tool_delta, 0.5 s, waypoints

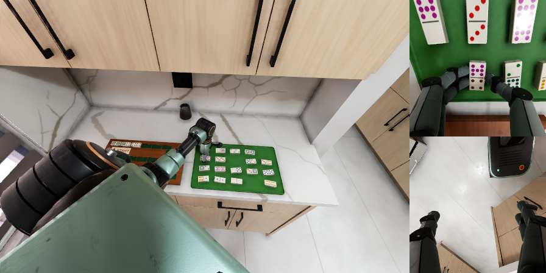R 322 664 -118, 8 100 -6, -73 10 68, 126, tips 0 -75 146, 12 74 147, -12 74 147. L 3 759 495, 0 100 0, -14 0 -99, 24, tips 0 20 147, 12 -21 147, -12 -21 147. Base. Head 40 50. Camera 783, 0 76 65, 100 0 0

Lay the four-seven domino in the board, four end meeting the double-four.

R500500500500500500500i500500500m500500500 L484499466500500500484t500491496i500507497m500507497 B500500500 E499500
